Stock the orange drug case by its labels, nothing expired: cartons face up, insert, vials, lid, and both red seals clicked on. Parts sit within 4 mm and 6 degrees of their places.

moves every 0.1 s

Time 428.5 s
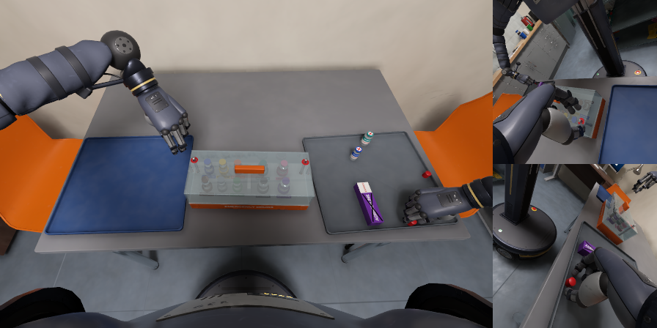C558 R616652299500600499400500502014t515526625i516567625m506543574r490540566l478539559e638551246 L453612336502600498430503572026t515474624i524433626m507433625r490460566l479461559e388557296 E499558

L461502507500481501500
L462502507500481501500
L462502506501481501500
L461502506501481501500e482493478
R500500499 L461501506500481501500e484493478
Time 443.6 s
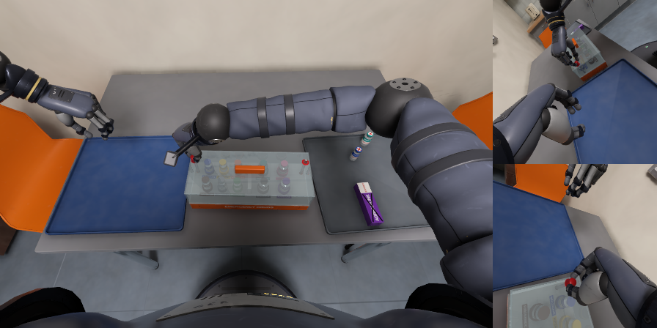C558 R463628337500600500425500566003t515534624i516560625m506544571r490540562l479540556e561564317 L403613345500600500400500493026t515474624i524433626m507433625r490460566l479461559e369553270 E499558

Rt501511497i502487496m500500497l500500498
R501497500t502513496i503485495m500500497r500500497l500500498
Rt502515495i503483494m500500497l500501498
Rt502517494i503481493m500500497r500501497l500501498
Rm500500497l500501498
Rt501509498i502490497m500500499r500500499l500500499
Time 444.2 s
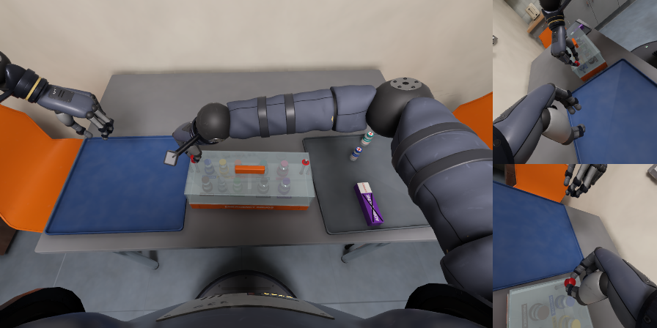C558 R463627337500600500425500566003t516533624i516560626m507544566r490541558l478541552e562564317 L403613345500600500400500493026t515474624i524433626m507433625r490460566l479461559e369553270 E499558

Rt500501500i501500500m500500502r500499501l500499501
Rt500499500i500502500m500500502
Rt500497500i500503500
Rt500496500i500503500
Rt500494500i500507500m500500502r500500502l501500502
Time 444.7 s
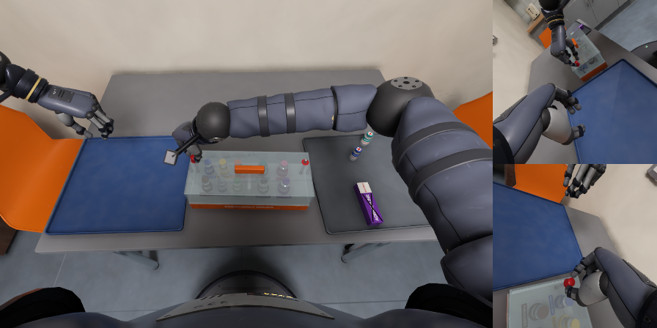C558 R463627337500600500425500566010t515529624i516564626m507544567r490540559l478540553e562564317 L403613345500600500400500493026t515474624i524433626m507433625r490460566l479461559e369553270 E499558

Ri499505500l501499502
Rm500500502r500501504l501498503
Rm500500502r500500504l500499503
Rm500500502r500501503l500500502
R500495500m500500502r500500502l500500502
